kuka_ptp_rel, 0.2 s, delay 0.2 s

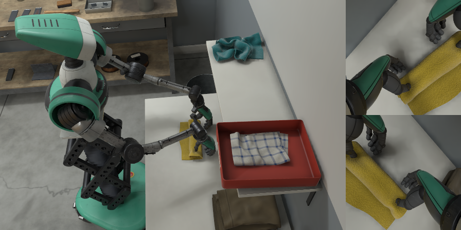R joints 38 11 -36 60 28 -69 15, 535 -98 807, -35 2 -94, 92 19 -34, 44, tips 15 17 124, 21 76 125, 4 76 125, -13 76 121, -28 78 109. L joints 42 6 -39 51 30 -66 14, 548 63 807, -36 -2 -93, -91 23 34, 43, tips 15 -18 124, 21 -76 125, 4 -76 125, -12 -77 121, -27 -78 109. Torso joints 366. Base. Camera 393 -1133 2241, 1 67 -74, 100 -7 -6

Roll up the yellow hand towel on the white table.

R: PTP_REL {A1 -0.58, A2 0.30, A3 0.04, A4 0.69, A5 -0.09, A6 0.32, A7 0.12}
R: GRIP(34.3)
R: SET_thumb({thumb_x 0.0, thumb_y 3.3, thumb_z 0.0})
R: SET_index({index_x 0.0, index_y -3.1, index_z 0.0})
R: SET_middle({middle_x 0.0, middle_y -3.7, middle_z 0.0})
R: SET_ring({ring_x 0.0, ring_y -3.2, ring_z 0.0})
R: SET_little({little_x -0.6, little_y -4.3, little_z -0.3})
L: PTP_REL {A1 -0.64, A2 0.41, A3 0.01, A4 0.94, A5 -0.11, A6 0.12, A7 0.18}
L: GRIP(32.8)
L: SET_thumb({thumb_x 0.1, thumb_y -4.2, thumb_z 0.0})
L: SET_index({index_x 0.0, index_y 3.5, index_z 0.0})
L: SET_middle({middle_x 0.0, middle_y 3.6, middle_z 0.0})
L: SET_ring({ring_x 0.0, ring_y 4.0, ring_z 0.0})
L: SET_little({little_x 0.0, little_y 3.2, little_z 0.0})
